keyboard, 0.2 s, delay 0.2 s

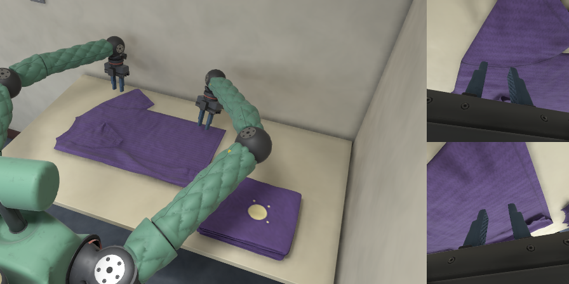R -12 1112 1218, -23 89 -40, 75 -10 -65, 34. L -429 1105 1463, -4 98 -21, 88 -6 -46, 34. Base. Camera 1192, 2 71 71, 100 -3 0

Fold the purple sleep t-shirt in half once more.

R> d7 w3 i2 e7 l3 L> d7 f1 w6 i3 q1 l1
